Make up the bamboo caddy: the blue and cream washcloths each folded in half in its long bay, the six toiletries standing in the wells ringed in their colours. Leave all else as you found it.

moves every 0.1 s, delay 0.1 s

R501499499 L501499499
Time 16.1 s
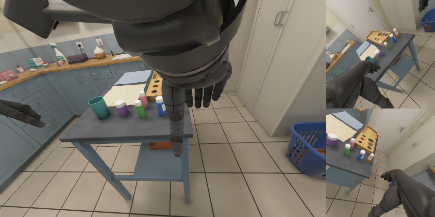C536 R504536290500600500536500593096t515488623i521606624m504606625r487607622l472604602e571503250 L414535287500600500464500407096t515512623i521394624m504394625r487393622l472396602e363533218 E523516

R500495498 L500495498
R500488496501500500500e497491497 L500488496501500500500e497492499
R499478495e496481494 L499479495e494483498
R499470495e496475491 L499472495501500500500e493474499
R500470497501500500500e496476492 L500471497501500500500e494471502
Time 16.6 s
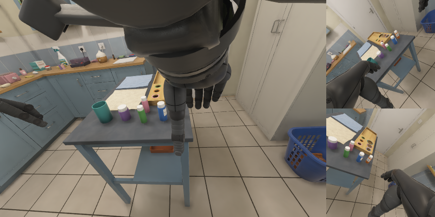C534 R505536293500600501536499593096t515488623i521606624m504606625r487607622l472604602e572506252 L415536290500600501464501407096t515512623i521394624m504394625r487393622l472396602e363536222 E523516

R501474500e497477492 L501473500e494472502
R502476500e497476492 L502475501e494472501
R501478500e497476492 L501477500e495473500
R501479500500500500500e497477492 L501478500500500500500e495474500
R501480500e497478493 L501478500e496474500
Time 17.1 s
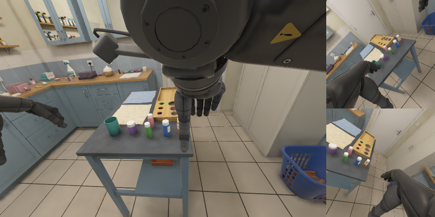C529 R510541304500600501537499593096t515488623i521606624m504606625r487607622l472604602e575511257 L420542302500600501463501407096t515512623i521394624m504394625r487393622l472396602e364540235 E523516

R502482501499500500500e497480494 L502480501499500500500e496475501
R502486502e498482495 L502485501e496477500
R502494502e499490498 L502493502e497484499
hold
L502500500
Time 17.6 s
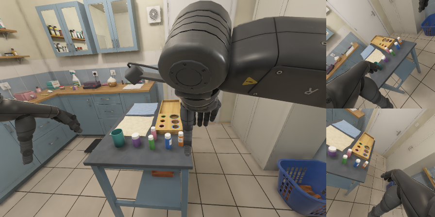C525 R514548312500600500538500593096t515488623i521606624m504606625r487607622l472604602e578515262 L424548311501600500462500407096t515512623i521394624m504394625r487393622l472396602e366541244 E523516

R501498500500500501500 L501498500500500500500
hold
hold
E494504
E473518
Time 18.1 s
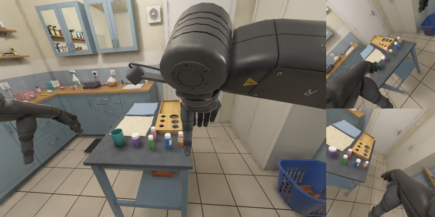C526 R514549312500600500538500593096t515488623i521606624m504606625r487607622l472604602e578516262 L424548311500600500462500407096t515512623i521394624m504394625r487393622l472396602e366541244 E523516

R501499499 E441539
E411560
E395571
E400567
E426550
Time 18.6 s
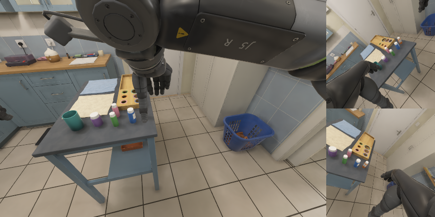C538 R488544315500600500509500600096t515488623i521606624m504606625r487607622l472604602e565511285 L403544287500600500490500400096t515512623i521394624m504394625r487393622l472396602e366536206 E506527

hold
hold
hold
hold
hold
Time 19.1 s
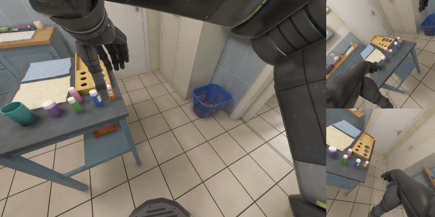C548 R467541311500600500484500599096t515488623i521606624m504606625r487607622l472604602e548508302 L390540263500600500516500401096t515512623i521394624m504394625r487393622l472396602e376533175 E491537

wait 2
B500501500
B499505498
B499509496
B498514495
B498519493
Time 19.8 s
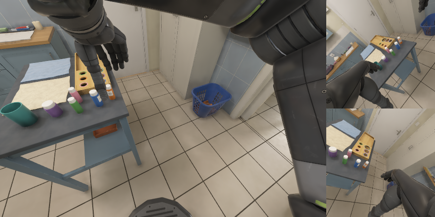C548 R466541311500600500484500599096t515488623i521606624m504606625r487607622l472604602e547508302 L390540263500600500516500401096t515512623i521394624m504394625r487393622l472396602e376533175 E491537

B497524491
B496529489
B496533488
B496537487
B495541486
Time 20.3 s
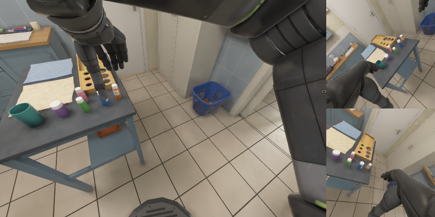C548 R466541311500600500484500599096t515488623i521606624m504606625r487607622l472604602e547508302 L390540263500600500516500401096t515512623i521394624m504394625r487393622l472396602e375533175 E491537

B494545484
B494549482
B494552481
L501499500 B494555480
B494558478
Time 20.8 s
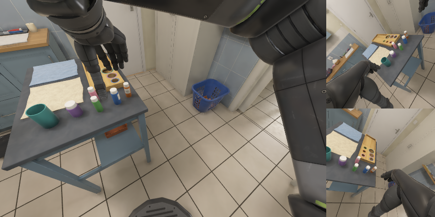C548 R466541311500600500484500599096t515488623i521606624m504606625r487607622l472604602e549508303 L390540263501600500516500401096t515512623i521394624m504394625r487393622l472396602e378533175 E491537

B494561477
B493563477
B492565477
B492566476
B493568475
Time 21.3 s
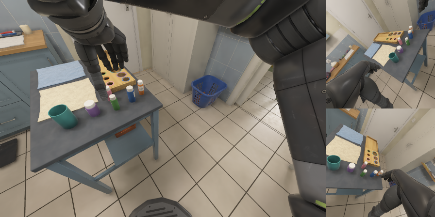C548 R466541311500600500484500599096t515488623i521606624m504606625r487607622l472604602e550508303 L390540263500600500516500401096t515512623i521394624m504394625r487393622l472396602e379533175 E491537

B493569475
B492569475
B492569475
B492569475
B493568475
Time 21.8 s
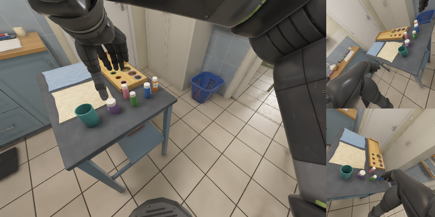C548 R466541311500600500484500599096t515488623i521606624m504606625r487607622l472604602e550508303 L390540263500600500516500401096t515512623i521394624m504394625r487393622l472396602e379533175 E491537

B493567475
B493567475
B492565476
B493564477
B493561479
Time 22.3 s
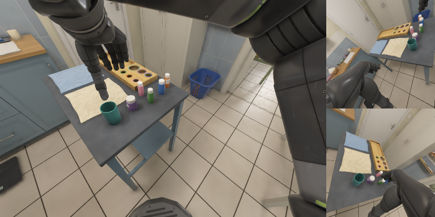C548 R467541311500600500484500599096t515488623i521606624m504606625r487607622l472604602e550508303 L390540263501600500516500401096t515512623i521394624m504394625r487393622l472396602e379533175 E491537

B493558479
B494556479
B494552481
B494549482
B494545484
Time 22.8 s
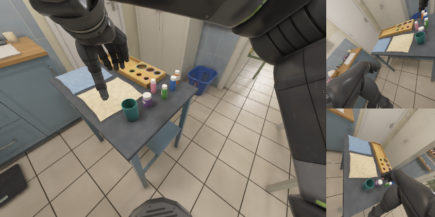C548 R467541311500600500484500599096t515488623i521606624m504606625r487607622l472604602e550508303 L391540263501600500516500401096t515512623i521394624m504394625r487393622l472396602e379532176 E491537

B495542485
B496538486
B496534487
B496529489
B497525491
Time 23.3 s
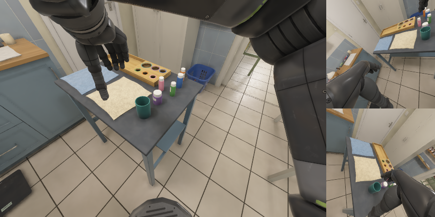C548 R467541311500600500484500599096t515488623i521606624m504606625r487607622l472604602e548508302 L391540263501600500516500401096t515512623i521394624m504394625r487393622l472396602e376533176 E491537

B498520493
B498516495
B498511496
hold
B501503498
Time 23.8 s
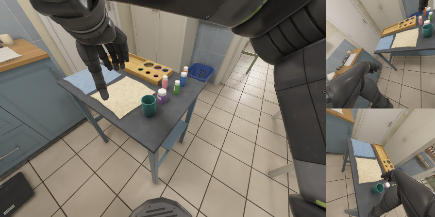C548 R467541311500600500484500599096t515488623i521606624m504606625r487607622l472604602e549508302 L391540263501600500516500401096t515512623i521394624m504394625r487393622l472396602e376532176 E491537

R502499500500500500500 B502505497
R501500501 B504510493
B507516489
B510523485
B511528481
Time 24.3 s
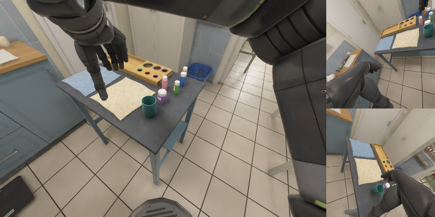C548 R466541311500600500484500599096t515488623i521606624m504606625r487607622l472604602e547508302 L390540263500600500516500401096t515512623i521394624m504394625r487393622l472396602e376533175 E491537

B514533477
R501499500 B516538473
B518543471
B520547468
B522550465
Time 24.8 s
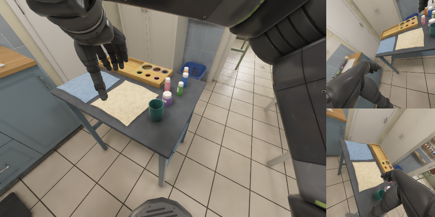C548 R466541311500600500484500599096t515488623i521606624m504606625r487607622l472604602e548508302 L390540263500600500516500401096t515512623i521394624m504394625r487393622l472396602e378533173 E491537

B524555462
B525558460
B526560459
B527562457
B528564456
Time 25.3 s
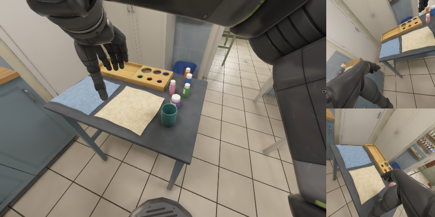C548 R466541311500600500484500599096t515488623i521606624m504606625r487607622l472604602e547508302 L390540263501600500516500401096t515512623i521394624m504394625r487393622l472396602e376533176 E491537

B529565454
B529567454
B530567453
B530567454
B529566454
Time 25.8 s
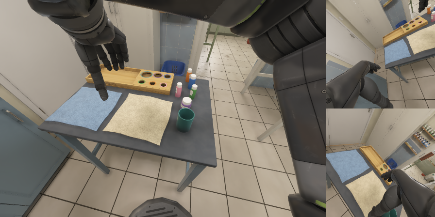C548 R466541311500600500484500599096t515488623i521606624m504606625r487607622l472604602e550508302 L390540263501600500516500401096t515512623i521394624m504394625r487393622l472396602e380533173 E491537

B528565455
B528563456
B527561458
B526559460
B524555462
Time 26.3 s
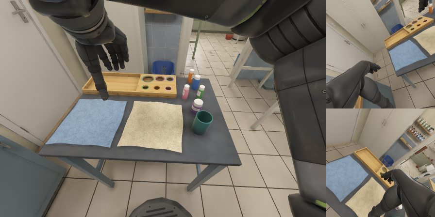C548 R467541311500600500484500599096t515488623i521606624m504606625r487607622l472604602e550508302 L391540263500600500516500401096t515512623i521394624m504394625r487393622l472396602e380533173 E491537

B522551465
B520548467
B518544470
B516538474
B514533477
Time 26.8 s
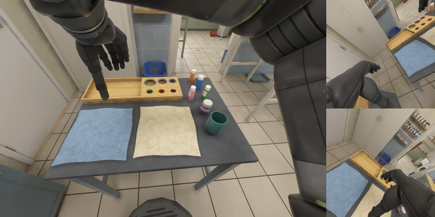C548 R467541311500600500484500599096t515488623i521606624m504606625r487607622l472604602e550508302 L391540263501600500516500401096t515512623i521394624m504394625r487393622l472396602e379532174 E491537

B512528481
B509523484
B507517488
B505512492
hold
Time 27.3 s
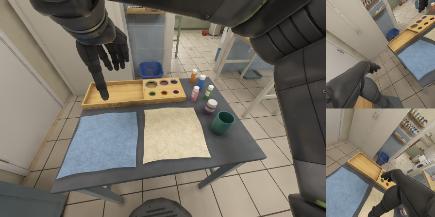C548 R467541311500600500484500599096t515488623i521606624m504606625r487607622l472604602e549508302 L391540263501600500516500401096t515512623i521394624m504394625r487393622l472396602e376532175 E491537

hold
hold
hold
hold
hold
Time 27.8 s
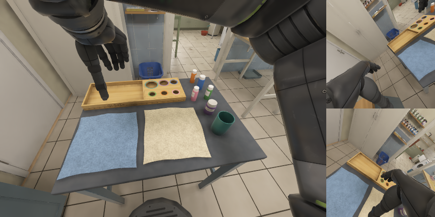C548 R467541311500600500484500599096t515488623i521606624m504606625r487607622l472604602e547508302 L390540263500600500516500401096t515512623i521394624m504394625r487393622l472396602e375533176 E491537

hold
hold
hold
hold
Li501500500r500513502l500503502
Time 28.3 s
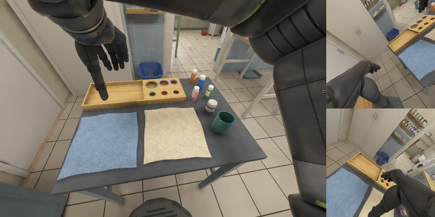C548 R466541311500600500484500599096t515488623i521606624m504606625r487607622l472604602e547508302 L390540263500600500516500401096t515512623i521394624m504394625r487393622l472396602e376533175 E491537

Li502500500m501500500r501546492l502524507
Li502500500m502500500r502560468l506556494
Lr502547450l507560465
Lr502519457l504535454
Lr501504477l501507468
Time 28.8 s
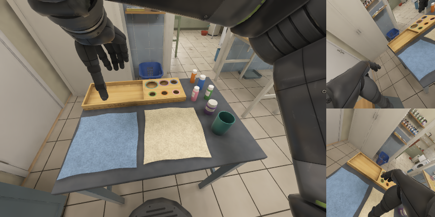C548 R466541311500600500484500599096t515488623i521606624m504606625r487607622l472604602e548508302 L390540263500600500516500401096t515512623i523394624m506394625r490459581l479460583e376533175 E491537

Lr500500492l500499487
hold
Lr500500498l501500498
Ri501500500r500487501l500497502 Lr500500499l501500498
Ri502500500m501500500r500460494l502476507
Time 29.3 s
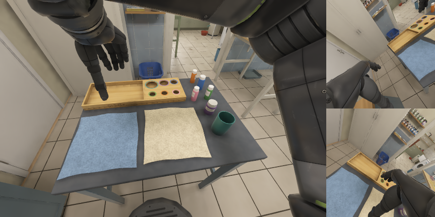C548 R466541311500600500484500599096t515488623i521606624m504606625r487606622l472604602e548508302 L390540263500600500516500401096t515512623i523394624m506394625r490460566l479461561e376533175 E491537

Ri502500500m502500500r502440468l506444494 Ll500500499
Rm502500500r503451451l507440465
Rr503478455l504465454
Rl501493468
Rl500501487
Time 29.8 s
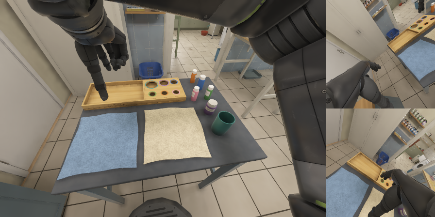C548 R466541311500600500484500599096t515488623i523606624m506606625r490540575l479537574e548508302 L390540263500600500516500401096t515512623i523394624m506394625r490460566l479461560e376533175 E491537

Rt500501500i500497501m500499500r500500497l501501495 L501499500t500499500i500503501m500501500
R501502500t500506501i500490501m500493500 L502503501t500494501i500510501m500507500
R501507500500499500500t500511501i500486501m500488500e501498499 L503509502500501500500t500488501i500514501m500512500
R501516500500498500500t500515501i501488500m500488500e505496498 L504520504500502500500t500486501i501512500m500512500
R502524500500498500500t500513500i501489500m500488500e505501501 L505531505500503500500t500488500i501511500m500512500
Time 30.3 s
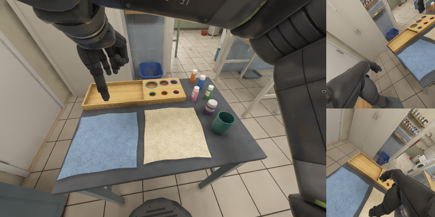C548 R466543311500600500483500599083t515497624i523593626m506597625r490540566l479539560e548508302 L391543264501600500515500401083t515503624i523407626m506403625r490460566l479461560e376533175 E491537

R502532499500497500500t500512500i500489500m500488500 L507542508500503500500t500489500i500511500m500512500
R502538500500496500500t500511500i500490500m500488500 L509549510500504501500t500488500i500510500m500512500
R502540500500496500500t500506500i500496500m500495500 L512549514500504501500t500494500i500504500m500505500
R502540500500497500500t500504500i500497500m500495500 L516547519501505500500t500496500i500503500m500505500
R502539500500497501500t500500499m500499500 L520541525501505500500t500501500m500501500
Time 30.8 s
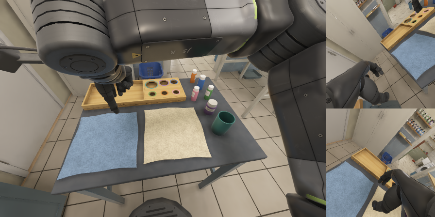C548 R467561311501600500477500597053t515513624i524580626m506582625r490540566l479539560e550513305 L395566269500600500509500400053t515487624i524420626m506419625r490460566l479461560e377536172 E491537

R502539500500496501500t500509499i499494499m500494499r500500499l500500498 L524537531500504500500t500491499i499506499m500505499r500500499l500500499
R502539500500496500500t500502500i500500499m500498500r499500500l500500499 L528533536500504500500t500498500i500500499m501501500r500499500l501500500
R501538500500496500500i500501500e499527510 L530531538500504500500i500499500l501500500
R501537500500497500500r500500501l500500501 L530529538501504501500r500500501l500500501
R502537499500497500500 L530529538501504501500
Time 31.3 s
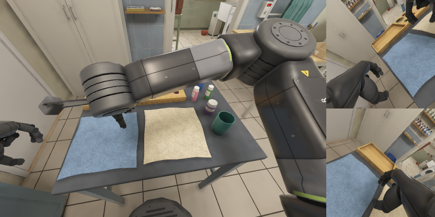C548 R467581311500600500471500596046t515517624i524578625m506578625r490540566l479539559e551524310 L407585286501600499501499400047t515484624i523422625m507422625r490459566l479461559e367542192 E491537

R502536499500497500500t500499500 L528529536501504500500
R502536499500497500500 L526529533501504500500
R502532499500497501500 L521527525500503501500
R501527499 L516523518500502501500e503519526
R501518499500499500500 L508516509
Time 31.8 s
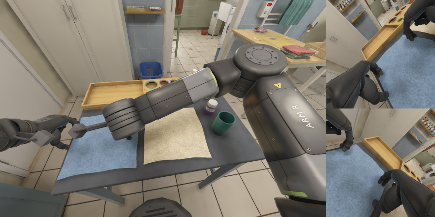C548 R467599311500600500466500594047t515516624i524578625m506578625r490540566l479539560e550535312 L420600302500600499494499400048t515485624i524422625m507421625r490460567l478461560e364561220 E491537

R501511499 L504510503501501500500
R501505499 L501505500
hold
hold
hold
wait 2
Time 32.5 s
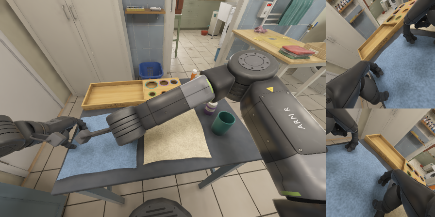C548 R467604311500600500466500594047t515516624i524578625m506578625r490540566l479539560e550538313 L421604304500600500493500400048t515485624i524422625m507421625r490460567l478461560e364563223 E491537

R502498499 L502498498
L502497498
hold
R501498499
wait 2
R501500499 L501500500
R501504500 L501503500
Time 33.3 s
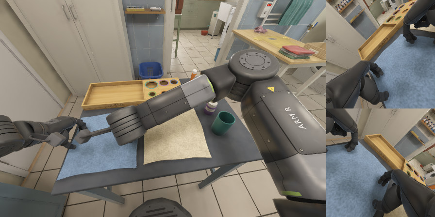C548 R468604311500600500466500594047t515516624i524578625m506578625r490540566l479539560e550538313 L421604304500600500493500400048t515485624i524422625m507421625r490460567l478461560e364563223 E491537

R500507500 L501507501
R500508501501500501500 L501509501
R500507501 L501508501
R501505500 L501505500
Ri500501500m500502500 Li500499500
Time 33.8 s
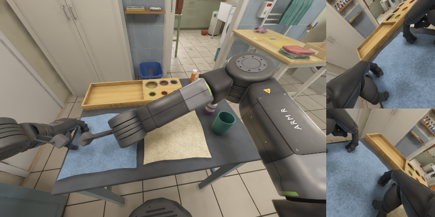C548 R467607311499600501466499594047t515515624i523577625m506577625r490540566l479539560e549540313 L421607305500600500493500400048t515485624i523423625m507422625r490460567l478461560e364564224 E491537

R501502500 L501502499t500499500m499500500
Rm501502500
Li501498500
Ri501502501m501502501 Lm500499501
Rt500500501i501502500 Lt501498500
hold
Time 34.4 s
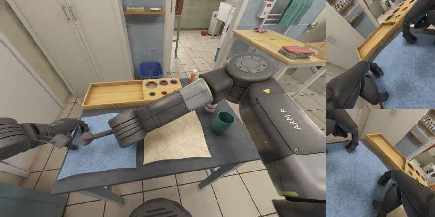C548 R467607312499600501466499594048t515515624i524578626m507578625r490540566l479539560e549540314 L421607305500600500493500400048t515485624i524422625m506422625r490460567l478461560e364564224 E491537

Rt500501501i500499500m500500501 Li500500501m500501501
R501502500t500505500i500496500m500496500 Lt500495500i500504500m500505500
Rm500495500 Li500505500
Rt500502499i500498500m500498500 Li500505500m500505500
Rt501509498i500497499m500497499r500500499l500500499 Lt500494500
Rt501516497i499494499m500494498r500500497l500500497 Li500503499m500503499r500500499l500500499
Rt501520497i499492499m499492498l501500497 Lt501487498i499506499m500507498r500500497l501500497
Ri499492499r500500497 Lt502480496i499509498m499510497
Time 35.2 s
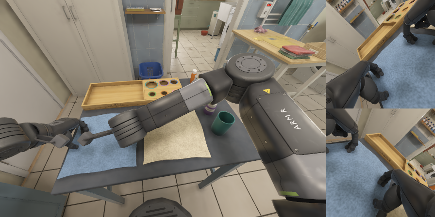C548 R467607312499600501466499594039t515520624i524575625m507574625r490540565l478539558e549540314 L421607305500600501493501400044t515484625i524425626m507424626r490460566l478461560e364564224 E491537

Rt501510498i499492499m500494499r500500497l501501498 Lr500500497l501499497
R502501499t500503499m500496500r500500497l500500498 Li499508499m500507499r500500497l501499497
Rt500498501i500495500m500498501r500500497l500500498 Lt500496500i500506500r500500497
Rt499495502m500500501r500500497l500500498 Lt499502501i500504500m500501501r500500497l500500498
Rt500499501i500494500m500499500r500501498l500501498 Lt499499500i500506499m500502500r500500497l500500498
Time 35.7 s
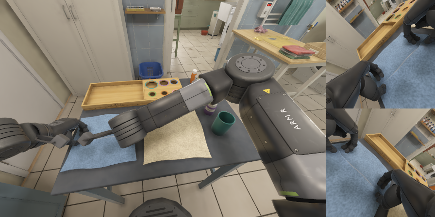C548 R467607312499600501466499594019t516535621i523571625m506566624r490540560l479540555e549540313 L421607305500600501493501400018t516465621i523431625m506434623r490460561l479460555e364564223 E491537

Rt500507499i499491499m500495499l500501498 Lt500493498i499509498m500505499l500500498
Rt501510497i499489498m500494498r500501499 Li499510498m500506499r500499498l500499498
Rt501510497i499489497m500494498r500501498l500501498 Lt500493498m500505499r500499498
R502500498i499490498m500495499 L501500498i499508498m500504499l500499499
R502496498r499501499 L501496498t500496500i499507499r499499499l500499499
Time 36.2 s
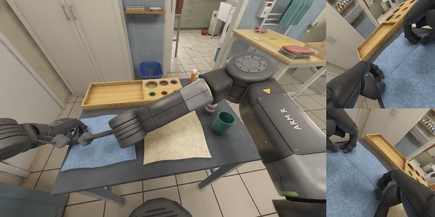C548 R467607312499600501466499594008t516540621i523565625m506561623r490541558l478541552e549540313 L421607305500600501493501400008t516460620i523436624m506439623r490459558l479459552e364564223 E491537

R501490499t500505499r499501499 L501490498i499507499m500504500
R501483499t500506498i499494498m500496499 L501483498t501495499r500499499
R501480500t500507498r500501499 L501479499t501494498i500506499m500505499r500498499
R501482500t500507498i500494499m500496499 L502481500t501493498
R501487500 L502487500i500506499m499505499
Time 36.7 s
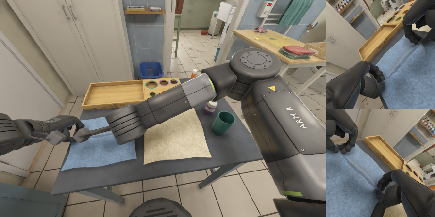C548 R467601311499600501466499594005t516540621i523561624m506559623r490542556l478542551e550537313 L421602305500600500493500400003t516459621i523442624m506442624r490458556l478458551e364563224 E491537

Rt500508498i499493499m500495499r500501500 Lt500492497m499506498
Rt500509497i499493498 L501497499t500491497i499506498
R501499499t500510497i499493498m499494499 Li499506498m500506498
Ri499492498m499494498
Rt500511496 Lt501490497
